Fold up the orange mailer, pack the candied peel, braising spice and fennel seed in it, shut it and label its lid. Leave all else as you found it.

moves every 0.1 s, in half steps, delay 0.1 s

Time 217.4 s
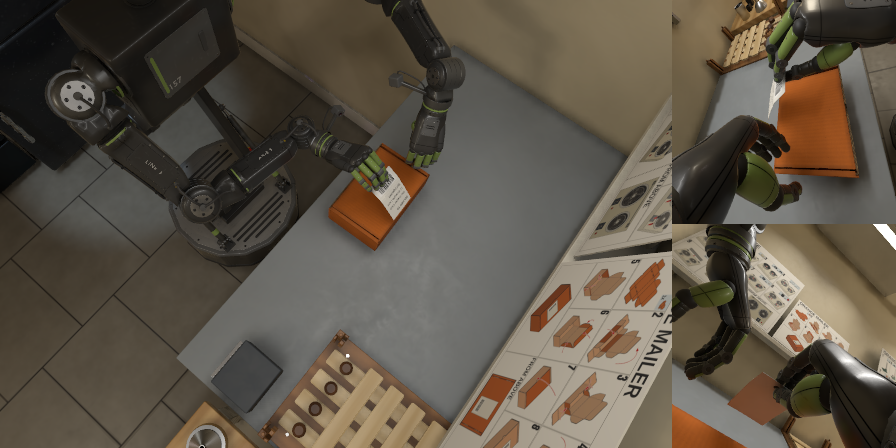C572 R532752361569550448543414474000t515543624i521553625m504553625r488551620l473551609e425751346 L553759385497599516516484597042t515482624i521425626m504425625r487424622l473422609e527708467

R497498497
hold
hold
hold
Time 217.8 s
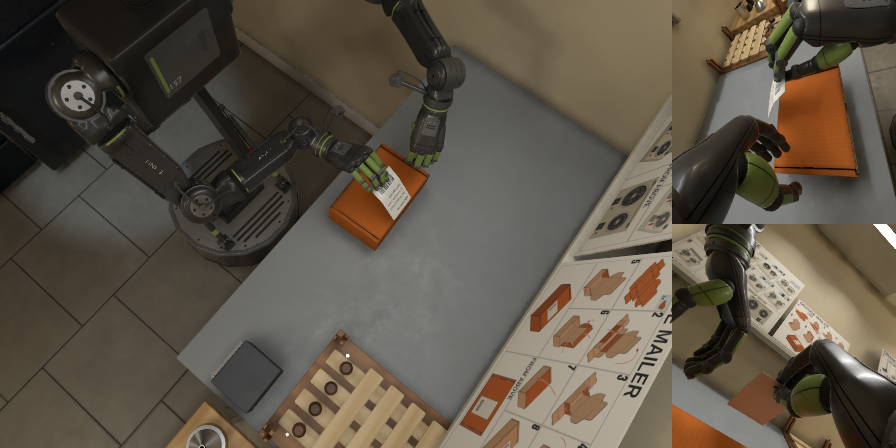C572 R532752361569550448543414474000t515543624i521553625m504553625r488551620l473551609e425751346 L553759385497599516516484597042t515482624i521425626m504425625r487424622l473422609e527708467

R485514508e500498497 L488522465
R474530517e493506499 L480542436500498500500
R477536514e490512505 L480532447
R483536509 L491508481
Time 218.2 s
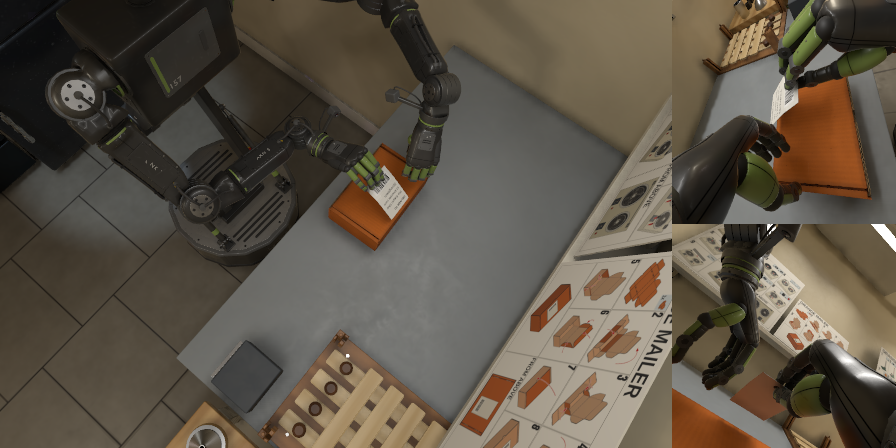C572 R529756363569550448543414474000t515543624i521553625m504553625r488551620l473551609e424752345 L550765377496599517515484598042t515482625i521425626m504425625r487424622l473422609e527710461

R485534511
R485536514
R484540512
R481542509
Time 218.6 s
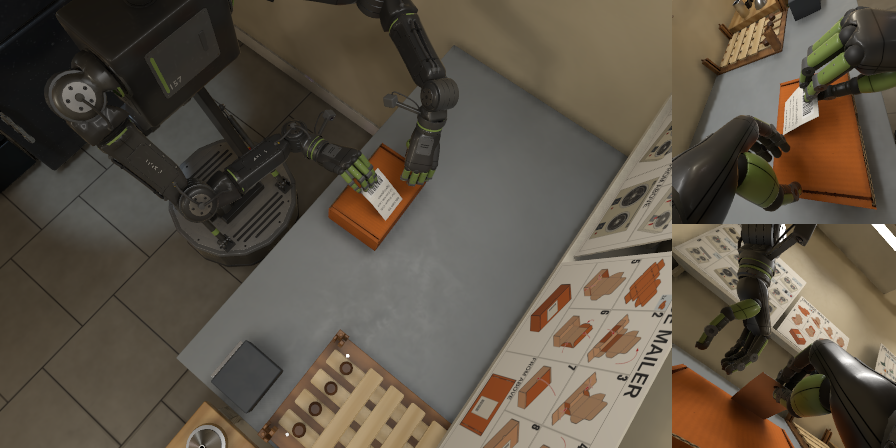C572 R526766366569550448543414474000t515543624i521553625m504553625r488551620l473551609e421756348 L550765376497599516515484598041t515481625i521425626m504425625r487424622l473422609e527710460

R481542509
R482534511
R488518508t500512495i499490496
R494504503
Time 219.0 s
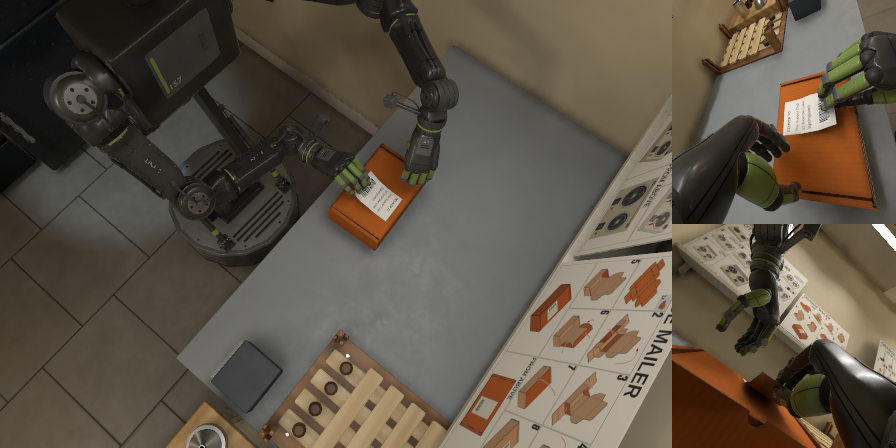C572 R523773367569550448543414474000t515543624i521553625m504553625r488551620l473551609e419759350 L550765376497599516515484598041t515481624i521425626m504425625r487424622l473422609e527710460

hold
hold
hold
hold
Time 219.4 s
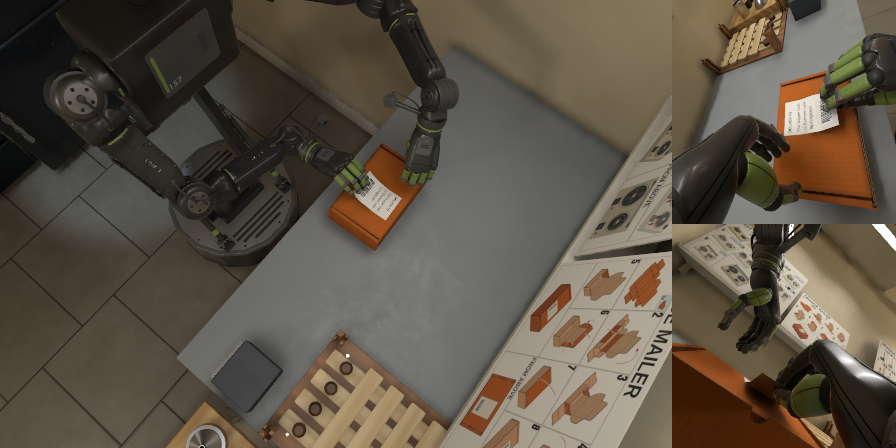C572 R523773368569550448543414474000t515542624i521553625m504553625r488551620l473551609e419759350 L550765376497599516515484598041t515481624i521425626m504425625r487424622l473422609e527710460

L496498499
hold
L497496497
hold
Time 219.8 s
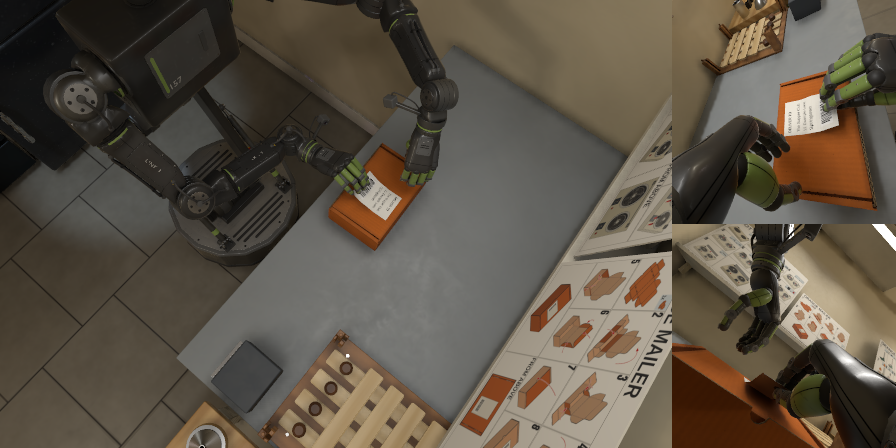C572 R523773368569550448543414474000t515542624i521553625m504553625r488551620l473551609e419759350 L550765376497599516515484598041t515481624i521425626m504425625r487424622l473422609e527710460

L496496499
hold
L484502491
L465510474
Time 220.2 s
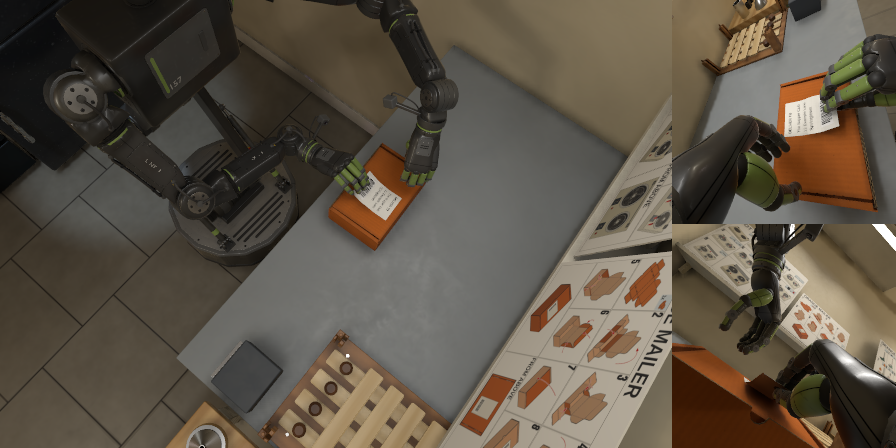C572 R523773368569550448543414474000t515542624i521553625m504553625r488551620l473551609e419759350 L550765376497599516515484598041t515481625i521425626m504425625r487424622l473422609e527710459

L450516457
R497498497 L447516455e497504470
L451522459
L463530469
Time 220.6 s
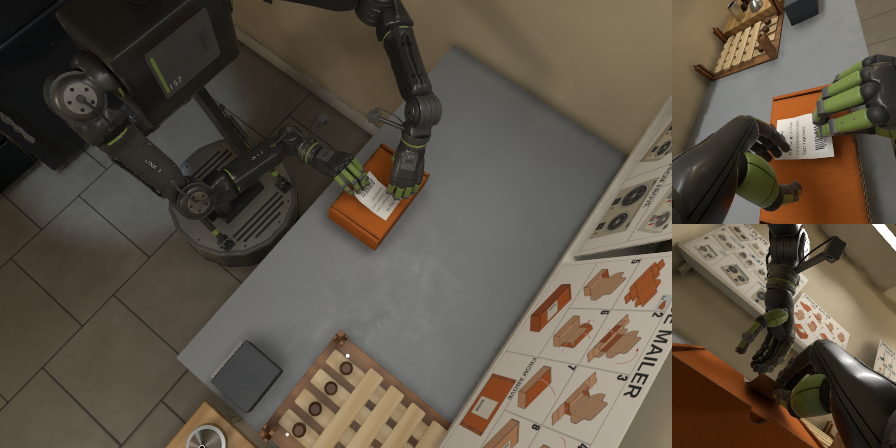C572 R523773367569550448543414474000t515542624i521553625m504553625r488551620l473551609e419759350 L540769367497599517515484598041t515481624i521425626m504425625r487424622l473422609e527712455

L475536480
L488530492
L496524499
L496528504i500496501
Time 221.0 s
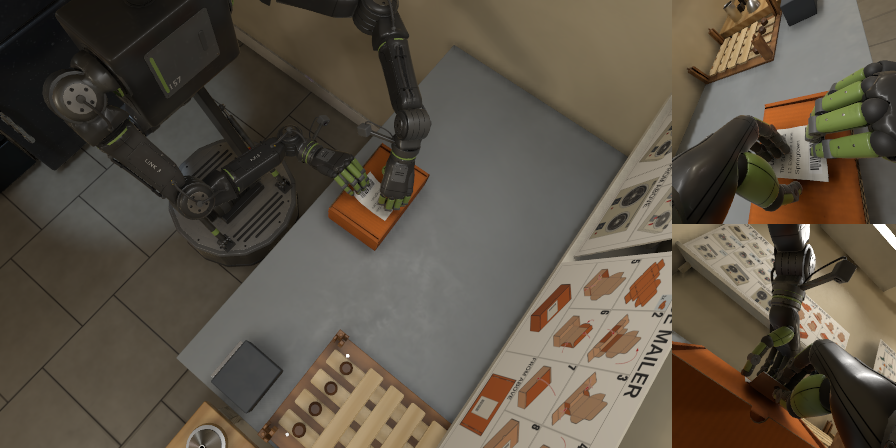C572 R523774367569550448543414474000t515542624i521552625m504553624r488551620l473551609e419759350 L536774363497599515515486598039t515481625i521429625m504427625r487424622l473422609e526715451

L497532506i500494501m500497501
L500532506i500492502
L502532507i500489502m500494502
L503532506i500487502m500493503r500498500
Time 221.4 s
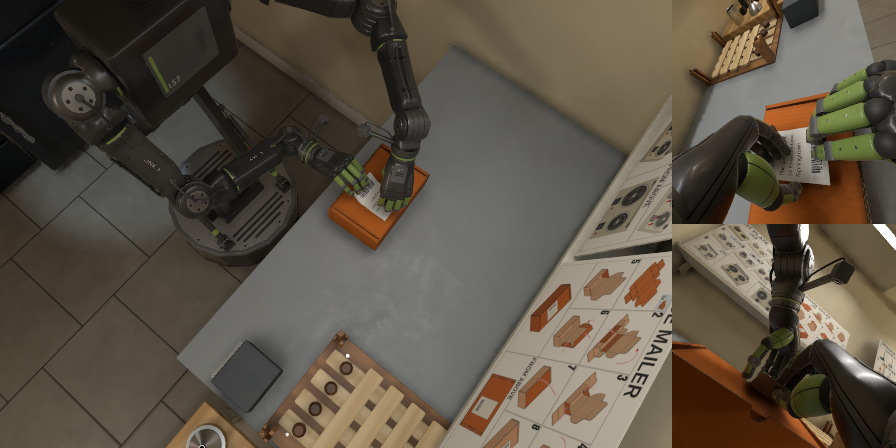C572 R522774367569550448543414474000t515542624i521552625m504553624r488551620l473551609e419759351 L536775362496599513515488598036t515481625i521432624m504430623r488426621l473422609e525716450

L506532505i499486502m499491503r500497500
Li499484502m499490503
R499494501 Li499483503m499489504r499496501
L502532507507500498500i499482503m499488504
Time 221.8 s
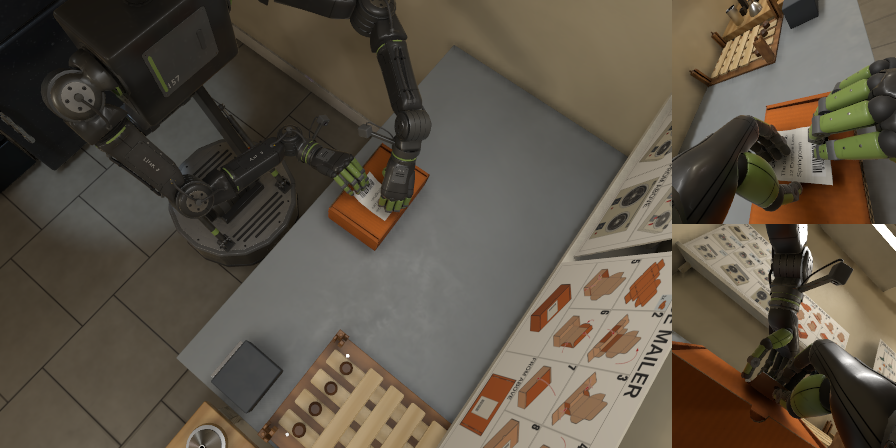C572 R522774367569550448543414474000t515542624i521553625m504553624r488551620l473551609e419759351 L537775362496599513515488598036t515481625i521431624m504430623r488425621l473422609e525716450

R499496501501498499500 Li499481502m499487504
Li500481502m499487504
Li500481501m499486504
R500496500t500507498i500495498m500498499 L499532507
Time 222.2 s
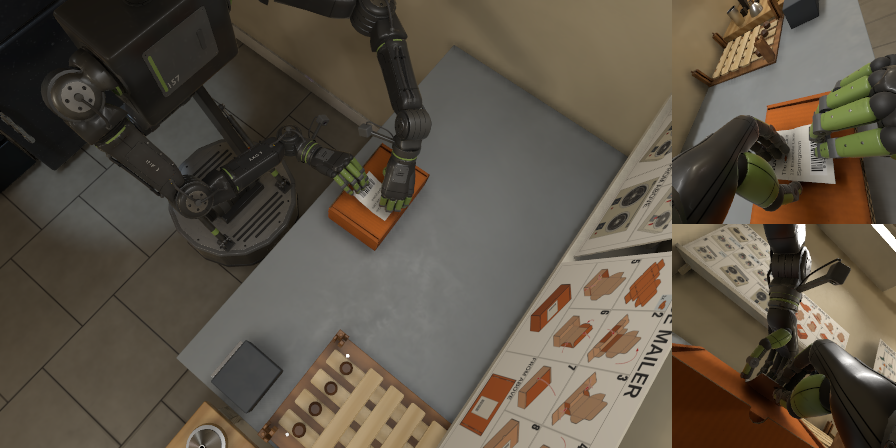C572 R522773367569550448543414474000t515542624i521553625m504553624r488551620l473551609e419759350 L537775362497599512515488598038t515481625i520428625m504428624r487423622l473422609e525716450

R500494500t500501500i500499500m500499500 L498530509i501481501m498485504
Rt500498500i500502500m500502500r500502500l500502500 Lm498485504
Rt500496500i500504500m500505500r500505500l500505500 Li502482501m498485504r501501500
R496498502t500490499i500510499m500511500r500508500l499515500 Lr501502500
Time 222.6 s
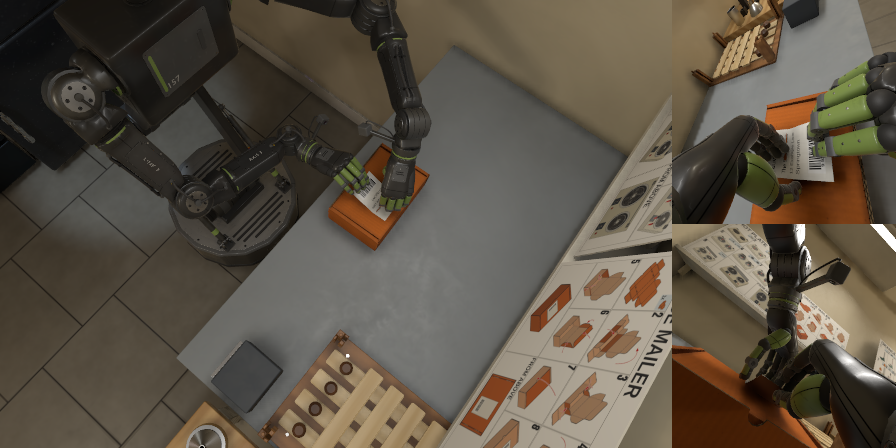C572 R522773368569550448543414474000t514539624i521554625m504553624r488552620l473552609e419759350 L537774362497599512515488598041t515481624i520425625m504426625r487422622l473422609e525716451

R489498506t501488499i500511500m500511500r500512501l500512500e500500497 Li503483501
R483496509500500500500t501489499m500507501l500508500 Lm498485504
R480490517t500493499i500504501m500503501r499507501l500505500 Li503483500
R473488521t499496499
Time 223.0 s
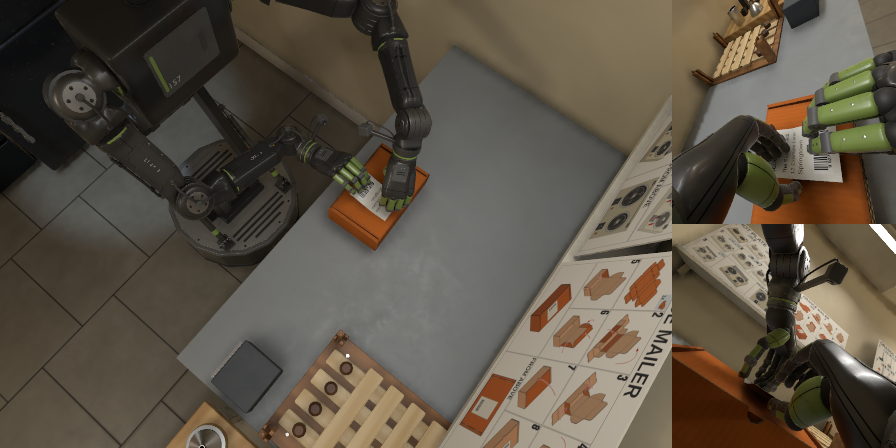C572 R522773368569550448543413474024t517526624i521565625m504565625r488564621l473565609e419758349 L537774362497599512515488598042t515481624i521424626m504425625r488424622l473422609e525716451

R469486526t498498499
R469484529
R470484530t499501500 Li499496500m499489503
R476488524t499502500 Li498500501
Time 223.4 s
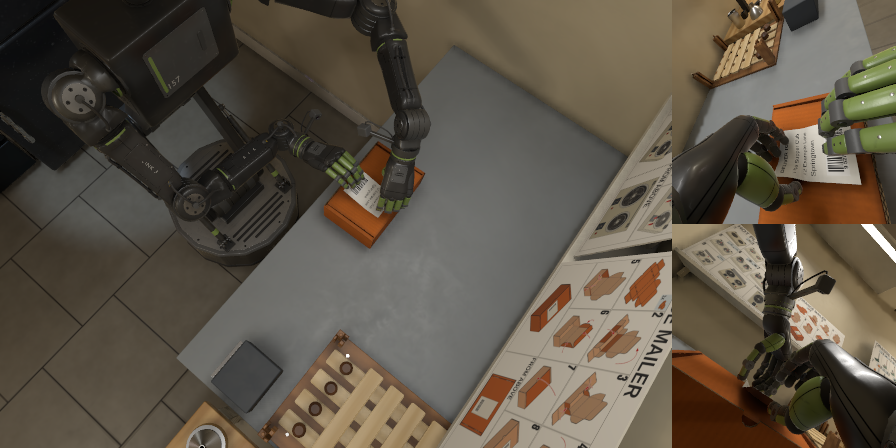C572 R516770372569550448543413474027t514523624i521566625m504565625r487566622l472568609e416760350 L537774361497599511516489598050t515481624i524412626m504422626r488424622l473422609e525716451

R485492514t500503500 Li498503501m499491502
Rt501503500 Li498506500m499492502
Rt501503500 Li498507500m500493502
Rt501503500 Li498509500m500494502
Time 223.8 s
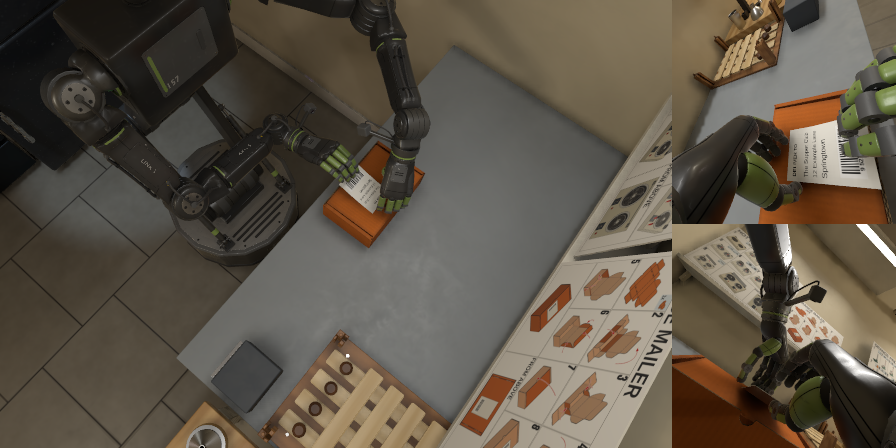C572 R514769374570550448543413474024t514526624i521566625m504565625r487566622l472568609e416761350 L536774361497599511515490598049t515481624i522413626m503422626r488424622l473422609e525716451

Li498512500
Li498514500m500494503
R504502498 Li497516499m500494503
R506502497 Li497518499m500494503
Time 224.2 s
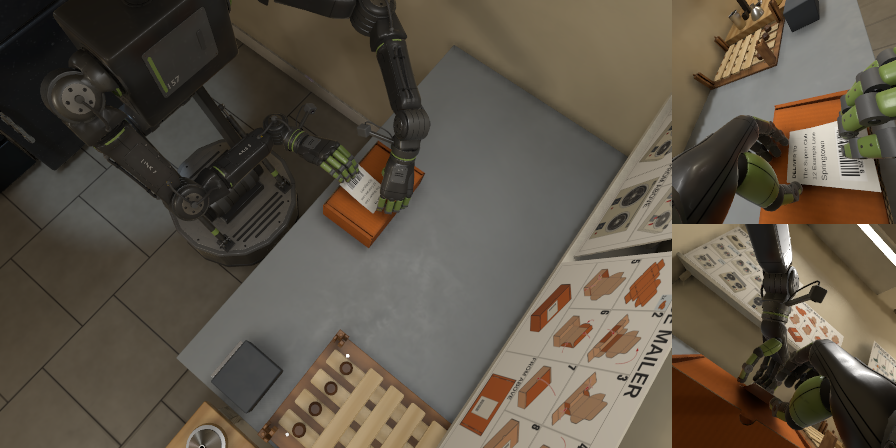C572 R514769374569550448543413474022t515529624i521566625m504565625r487566622l472568609e416761350 L536774361497599511515490598047t515481624i522415626m503423626r488424622l473422609e525716451

Li498515498m500494502
Li500506499
Li501496500m500495503
Li502493501m500496504
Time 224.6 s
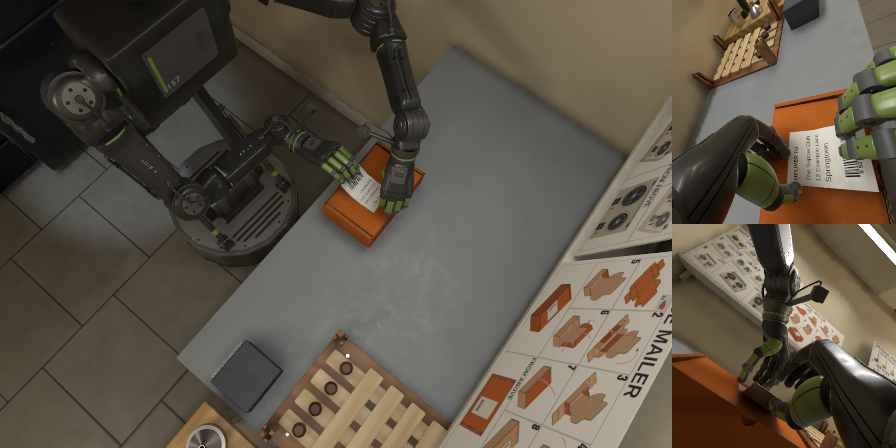C572 R515770373569550448543414474022t515529624i521566625m504565625r487566622l472568609e416761350 L537775361498599511515489598039t515481625i519432624m504423624r488424622l473422609e525716450

R501500499t500499501 L501528514i501494501
R506500497 L499526513i501494501m499497505
R508500494
R508498494t501500500 Li500496500m499497505
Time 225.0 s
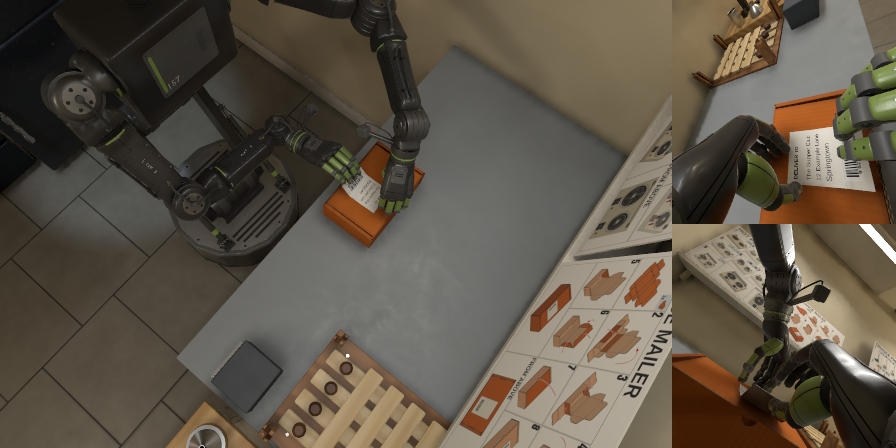C572 R515770373569550448543414474023t515528625i521566625m504565625r487566622l472568609e416760350 L537774361498599512515489598042t515481625i521426625m504423625r488424622l473422609e525716450

R507498493 Lm499497504
R508498494 L499528516i500499500m499497504
R507500495 Li500501500
Li500502500
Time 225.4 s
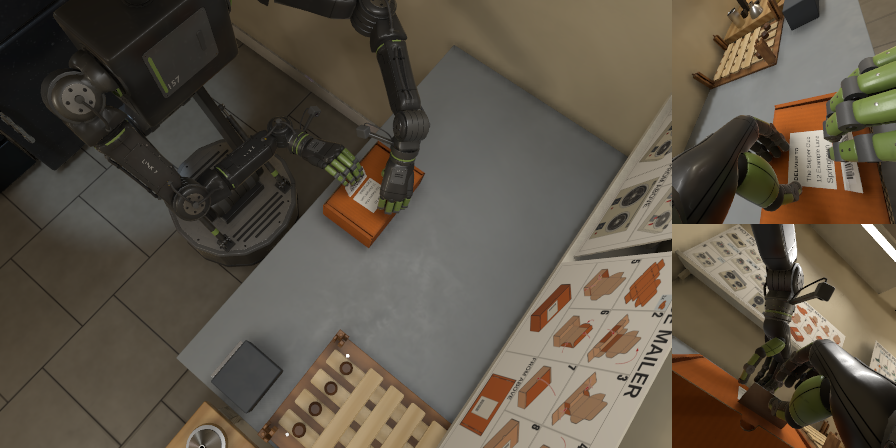C572 R517769371569550448543413474022t515529624i521566625m504565625r487566622l472568609e417760350 L536774360498599512515489598043t515481625i521423625m504424626r488424622l473422609e525716450

Rt500499500
Rt500498500
Lm500497503
hold
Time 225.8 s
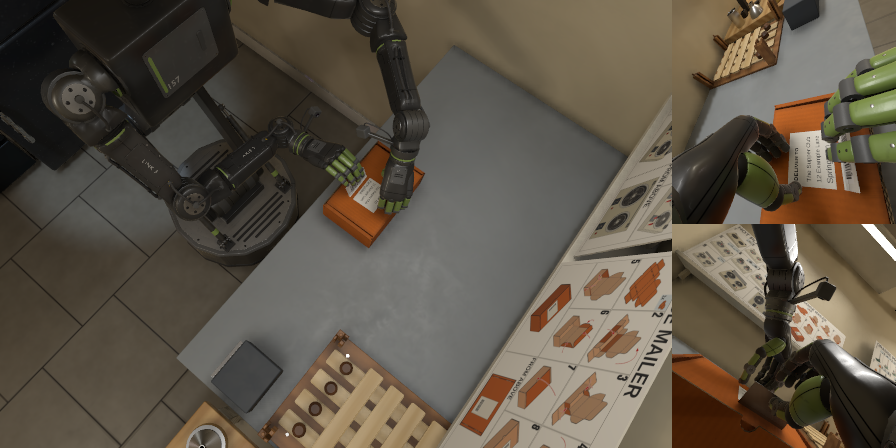C572 R517770371569550448543414474022t515529624i521566625m504565625r487566622l472568609e417760350 L536774360498599512515489598042t515481624i521425625m504424626r488424622l473422609e525716450

Rt499498500
R499500501
Rt499498500
hold
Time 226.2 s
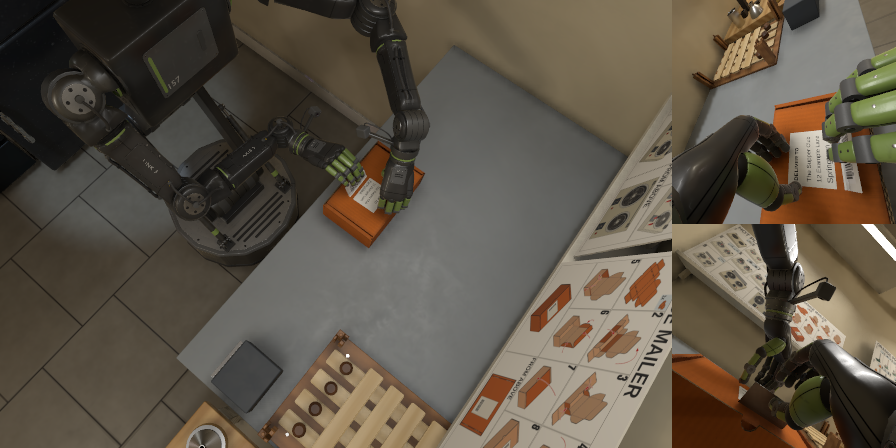C572 R517770372569550448543414474023t515528624i521566625m504565625r487566622l472568609e417760350 L536774360498599512515489598042t515481624i521425625m504424626r488424622l473422609e525716450

hold
Lm500497502
R501502499 L501526514
R501504499 L501524514m500498502
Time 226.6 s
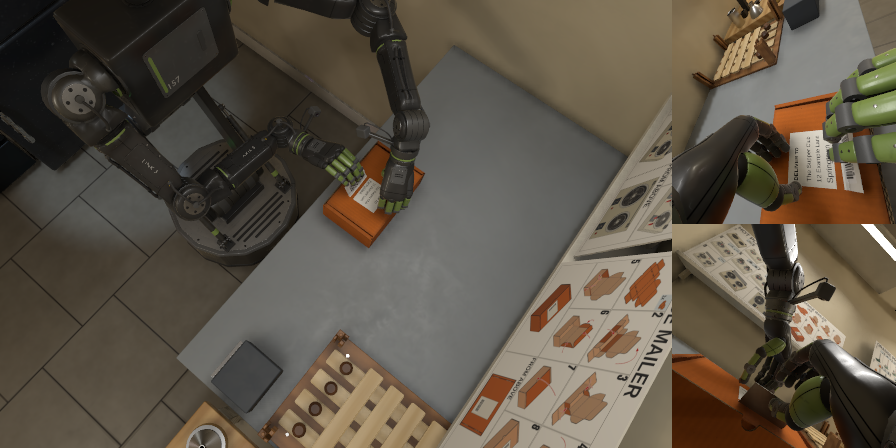C572 R517770372569550448543414474023t515528624i521566625m504565625r487566622l472568609e417760350 L536774360498599512515489598042t515481624i521425625m504424625r488424622l473422609e525716450

R503506497t500498501
R503506497t500497501
R503506497
R503508497t500494502 Lm500499503
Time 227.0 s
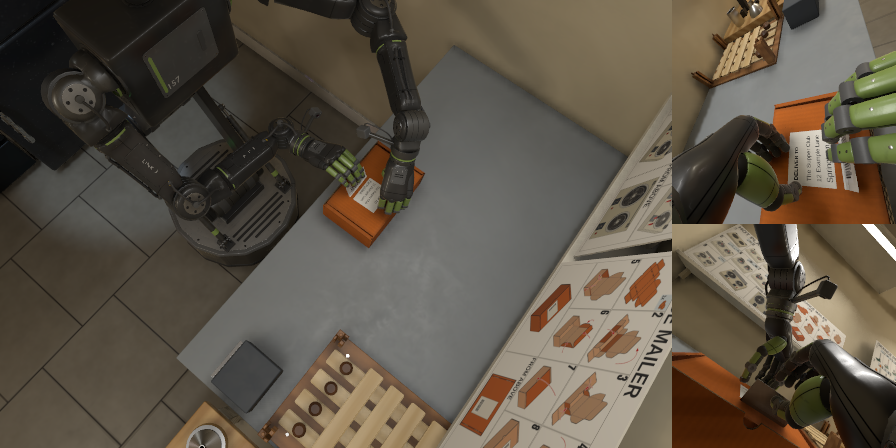C572 R517771371570550448543413474019t515531623i521566625m504565625r487566622l472568609e417760350 L536774360498599512515488598042t515481624i521425625m504424625r488424622l473422609e525716450

Rt500493502
Rt500498500
Rt500502499
Lm499499503
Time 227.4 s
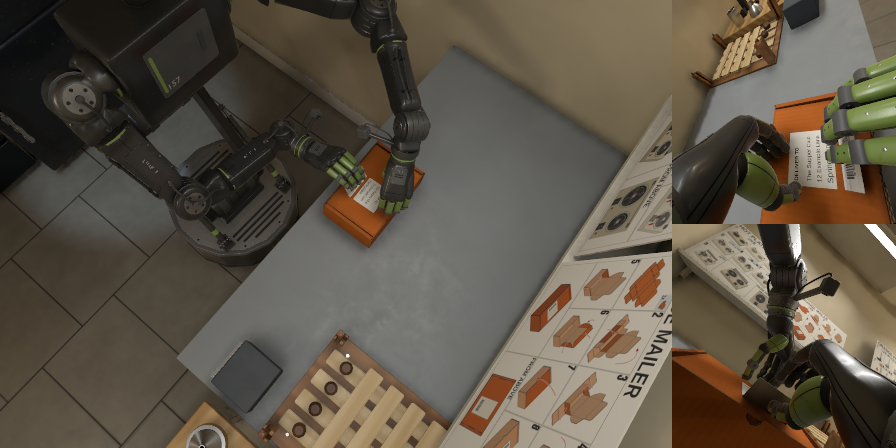C572 R518772371569550448543414474025t515526625i521566625m504565625r487566622l472568609e417760350 L537774360498599512515488598042t515481624i521425625m504424625r488424622l473422609e525716450

hold
hold
hold
R500496500
Re505496494
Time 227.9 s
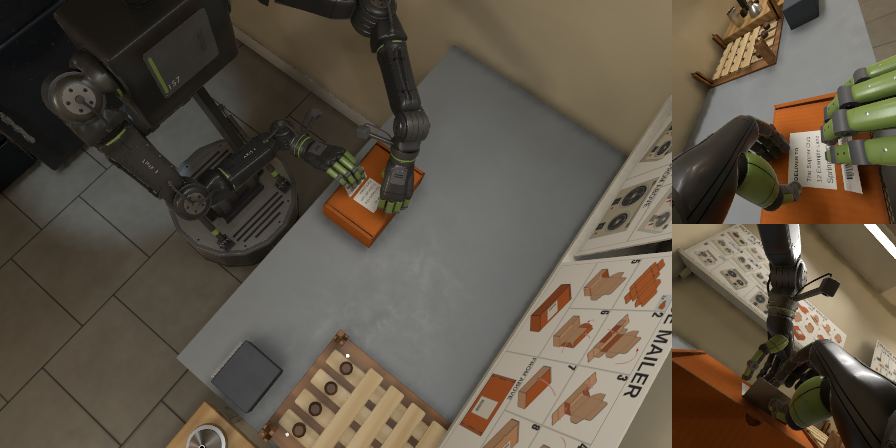C572 R518772371569550448543414474023t515527624i521566625m504565625r487566622l472568609e417760350 L536774360498599512515488598042t515481624i521425625m504424625r488424622l473422609e525716450

hold
Lm500499503
Rt500501500i500499500m500499500r500499500l500499500
R500502500505500507500t500505500i500495500m500495500r500495500l500495500 L501524514
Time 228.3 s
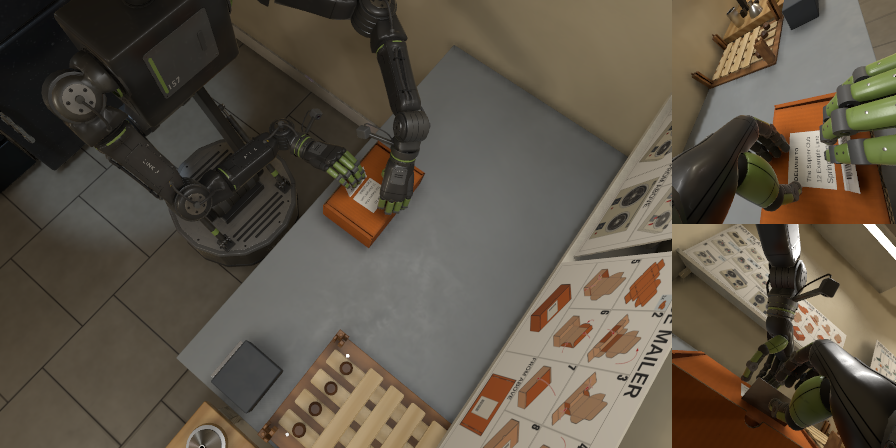C572 R518771371569550448543413474023t515527624i521566625m504565625r487566622l472568609e418760350 L536774360498599512515488598042t515481624i521425625m504425625r488424622l473422609e525716450

R501502499514500518500i500495500m500495500 L499524513
R501500499518500525500t500504500i500494500m500495500r500495500l500495500
R501502499520500526500t500504500i500494500m500495500r500495500l500495500
R500502500520500526500t500504500i500494500m500495500r500495500l500495500
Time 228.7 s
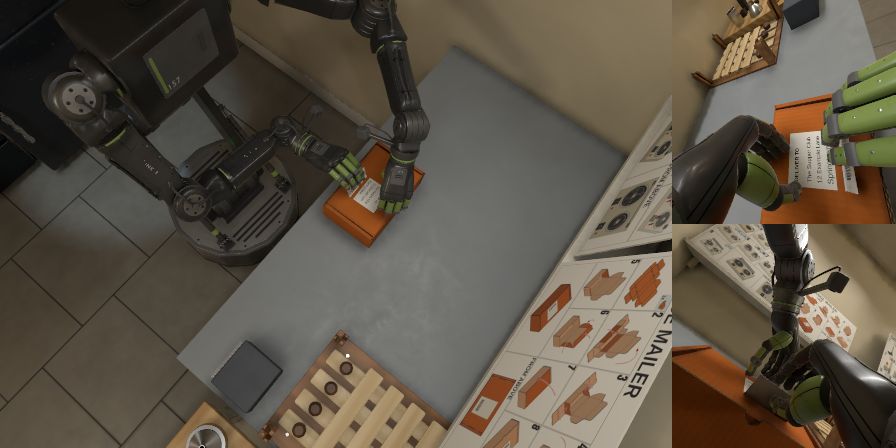C572 R518772371563561453552421467013t515532624i521560626m504560625r487561622l472563609e417760349 L536774360498599512515488598041t515481624i521425625m504425625r488424622l473422609e525716450

R500500500520500526500t500504500i500494500m500494500r500495500l500495500e508492497
R500500500520500526500t500504500i500494500m500494500r500494500l500495500
R501500499520500526500t500504500m500495500r500495500l500495500 Lm500497502
R500500500515500519500t500504500
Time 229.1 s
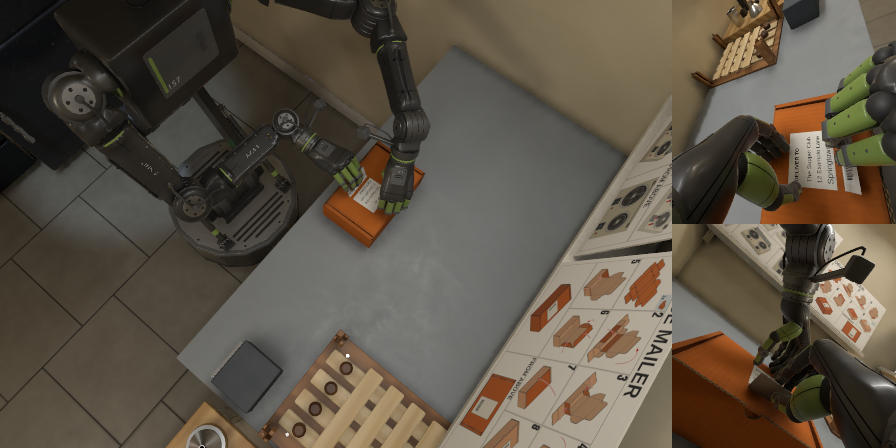C572 R518774371550579463566438457002t515537624i521553626m504553626r487555622l472557609e419758349 L536774360498599512515488598041t515481624i521425625m504425625r488424622l473422609e525716450

Rt500505500
Rt500502500i500496499m500498499r500496500l500496500
Rt501506498i499493498m500497498r500495500l500496500
Rt501510496i499491497m500496498
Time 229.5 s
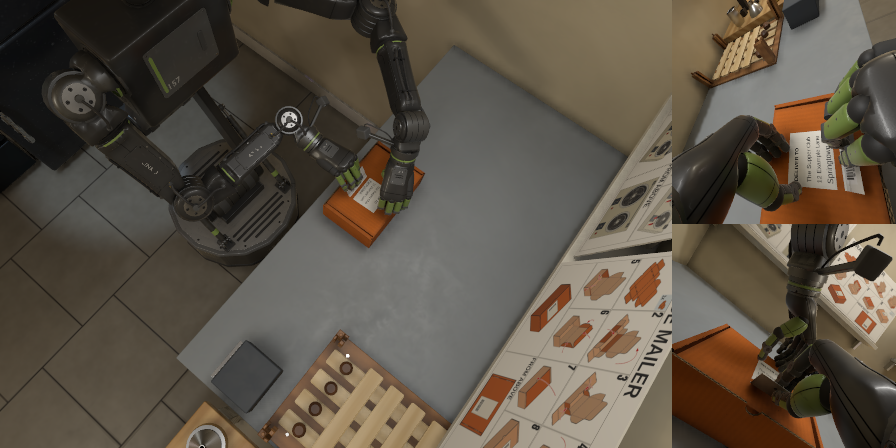C572 R517774371543585469571447453000t515539625i521552626m504552626r487551622l472552609e420758350 L536774360498599513515488598042t515481624i521425625m504425625r488424622l473422609e525716450

Rt501513495m500496498
Rt501514495m500498499r501498499
Rt501514495m500497499 Lm500497503
hold
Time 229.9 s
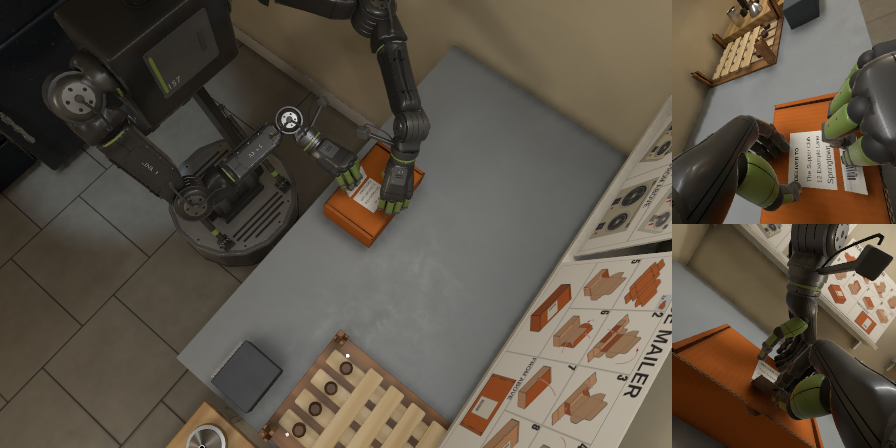C572 R517774371543585468571447453000t515538625i521549625m504550625r487548622l472549609e420758350 L536774360498599513515488598042t515481624i521425625m504425625r488424622l473422609e525716450

Li500501500
hold
L499510510
L499490504
L502478518
L507476544504502501500e508480536
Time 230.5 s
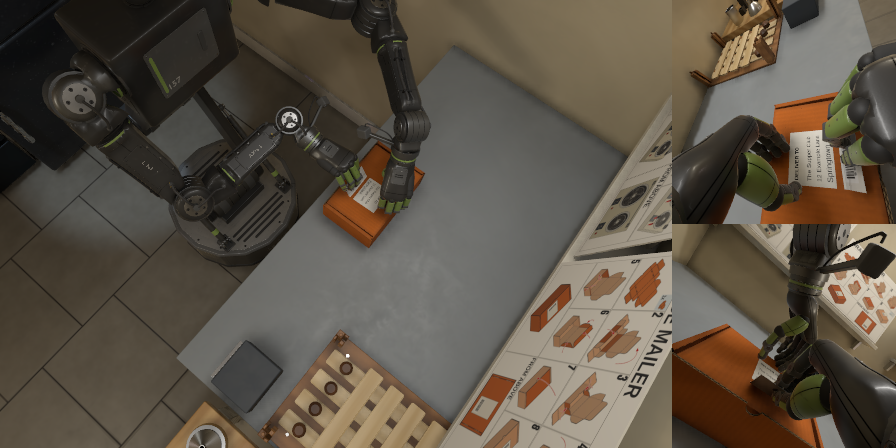C572 R518774371543585468571447453000t515539624i521549625m504549625r487548622l472549609e420758350 L537773361498599515515486598042t515481624i521425625m504423627r488424622l473422609e525715449

L513482563i500499500m500502498
L519494568m500503498
L521508557m500502498
L519520541500502500500
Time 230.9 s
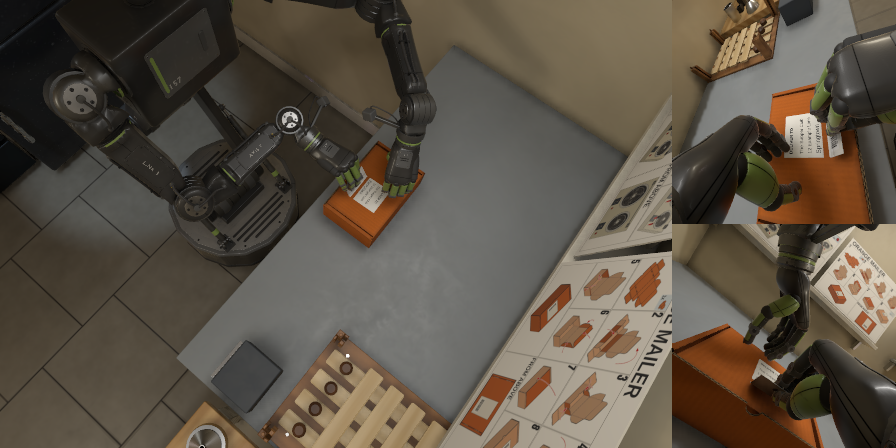C572 R518774371543585468571447453000t515539624i521549625m504549625r487548622l472549609e420758350 L540771372498599516516485597042t515481624i521425625m504424626r488424622l473422609e527712459

L511526523
Rt501513496m501498500r501497498 L505528510
L502522504
hold
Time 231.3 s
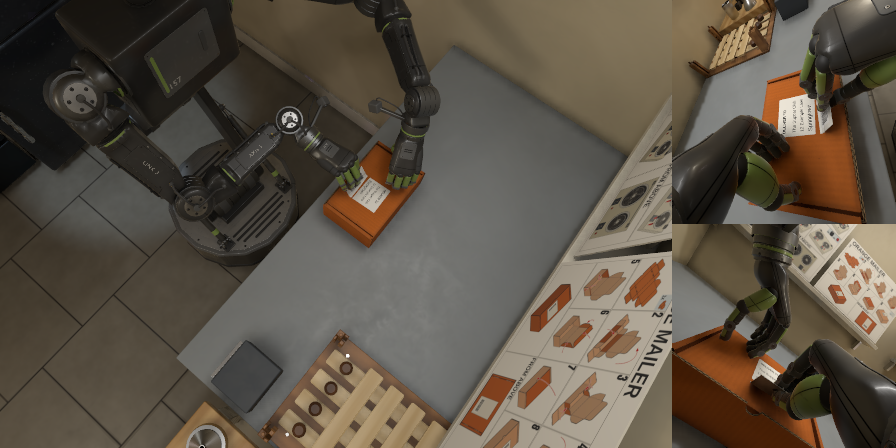C572 R518774371543585468571447453000t515539624i521549625m504550626r488548622l472549609e420758349 L543774377498599515517486597040t515481624i521425625m504426624r488424622l473422609e526714464

Rm500498498r500499500 L502520507
Lm499497502
Lm499496502
R499496499 Li500498501
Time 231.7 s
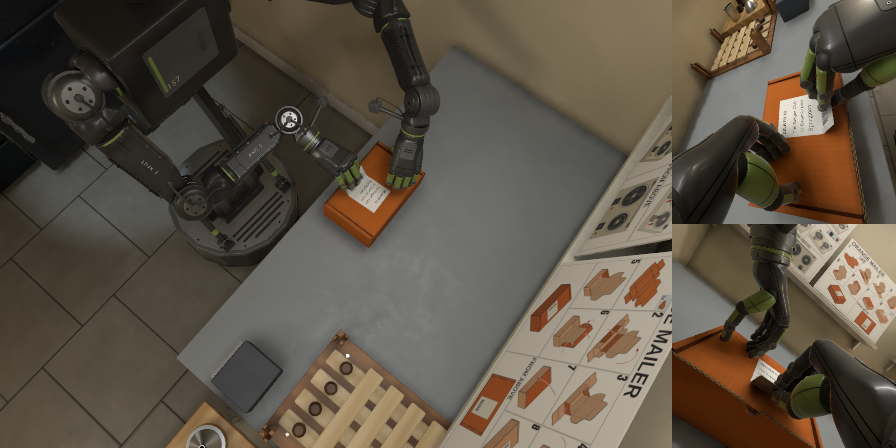C572 R517774371543585468571447453000t515539625i521550625m504550626r488548622l472549609e420758350 L543775377497599513517487598040t515481624i521426625m504427624r488425622l473422609e526715464

R499492499 Lm499495502r499500500
R500490497 Li500497501m499494503
R501488499
R501488499 Lm499494503
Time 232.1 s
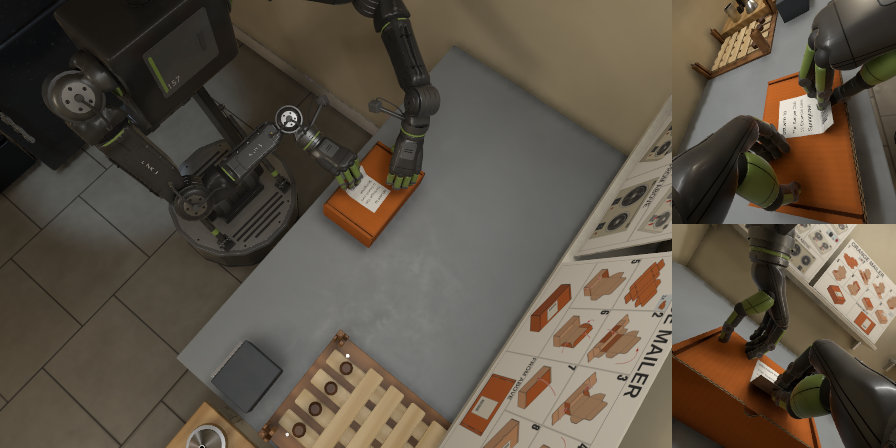C572 R517773371543585468571447453000t515539625i521550626m504550626r488547622l472549609e420758349 L543775377497599513517487598040t515481625i521426625m504427624r487425622l473422609e526715464

R501488499 Li499497501m499493503
R503488497e507490493 Lr501500500
R503488497e509486487 Li499496501
R501490496e511484485 Lm499492503
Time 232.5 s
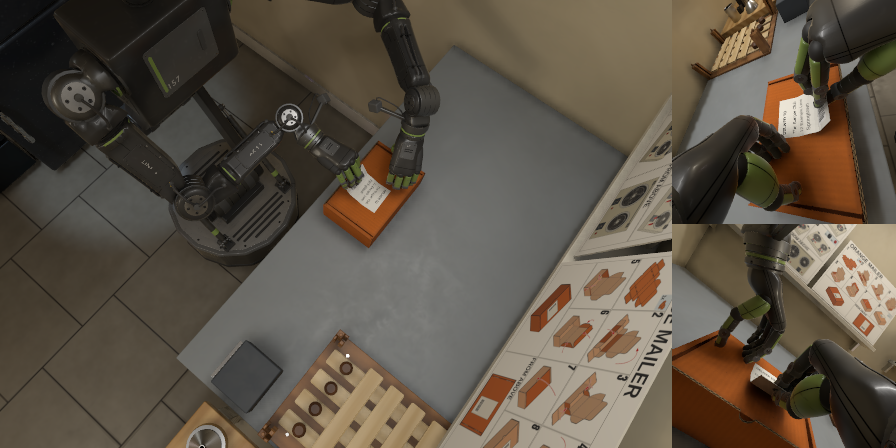C572 R518770371543585468570447453000t515539625i521550626m504550626r488547622l472549609e422756348 L543774377498599513517487598040t515481625i521426626m504427625r487425622l473422609e526715464

R503490494e511486485
R505490494e509488490
R505490494e507492493 Lm499491503
R501492496 Li500496500
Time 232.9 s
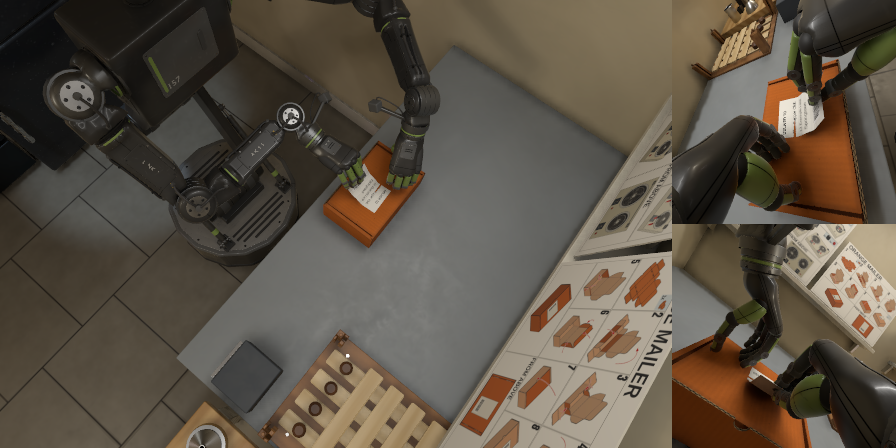C572 R519768370543585468570447453000t515539625i521550626m504550626r488547622l472549609e424753346 L543774377498599513517488598041t515481625i521425626m504426625r488425622l473422609e526715464

R500496497
Lm500491503
hold
Lm500490504
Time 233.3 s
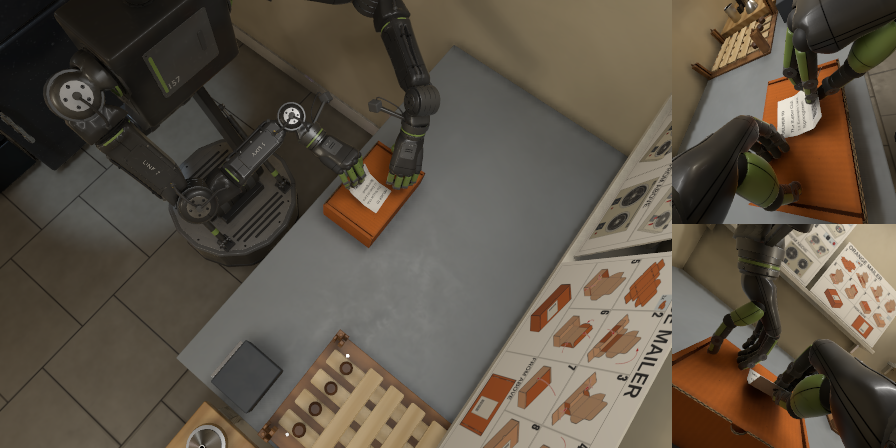C572 R519768370543585468570447453000t515539625i521550626m504551626r488547622l472549609e424753346 L543774377498599513517487598041t515481625i521425625m504426625r488425622l473422609e526715464

Li500496501
Lm499490504
R500500497 Lm499489504
hold
hold
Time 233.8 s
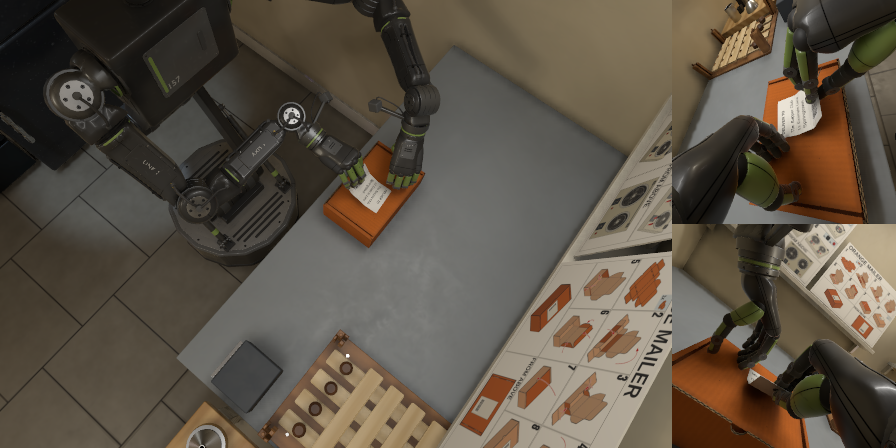C572 R519768370543585468571447453000t515539625i521550626m504551626r488547622l472549609e424753346 L543774377498599513517487598041t515481625i521425626m504426625r488425622l473422609e526715464

R500498497 Li500497500
R500492497
R501486499 Lm498489503
R503482497e510488495 Lm498488503
